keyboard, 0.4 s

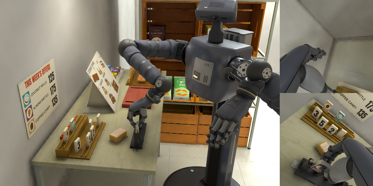R -13 650 1086, -3 100 -2, -99 -3 13, 7, tips 15 36 124, 24 57 125, 6 58 124, -10 42 56, -22 42 51. L 263 486 747, 0 100 0, 83 0 55, 96, tips 15 12 123, 21 -106 124, 4 -106 125, -13 -107 122, -28 -104 102. Camera 752, 0 41 91, 100 0 0

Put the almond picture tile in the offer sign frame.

R> f5 s2 i1 x7
